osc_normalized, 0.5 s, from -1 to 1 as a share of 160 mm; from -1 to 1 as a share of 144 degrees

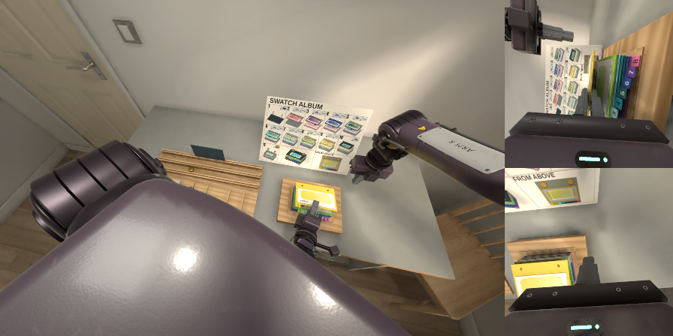R 595 -59 153, 1 0 -100, 45 -89 0, 0. L 435 12 115, 95 20 -23, -22 -11 -97, 5. Base. Head 39 58. Camera 110 43 753, 41 33 -85, 62 -78 0

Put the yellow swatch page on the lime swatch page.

[0.000, 0.000, 0.000, 0.000, 0.000, 0.000, 1.00, -0.006, -0.001, -0.041, -0.001, 0.000, -0.001, 0.64, 0.000, 0.000, 0.000, 0.000, 0.000]
